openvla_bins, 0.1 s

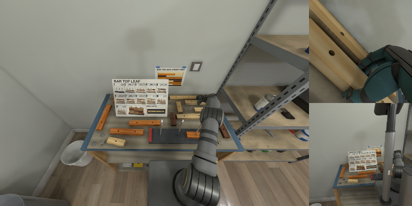R 397 -9 941, 0 58 82, 1 -82 58, 35, tips 13 14 104, 18 62 105, 3 62 105. Base. Head 0 47. Camera 713, 0 -68 -73

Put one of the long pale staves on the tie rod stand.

129 124 123 128 128 128 64 128 128 128 128 128 128 128 128 128 128 128 128 128 128
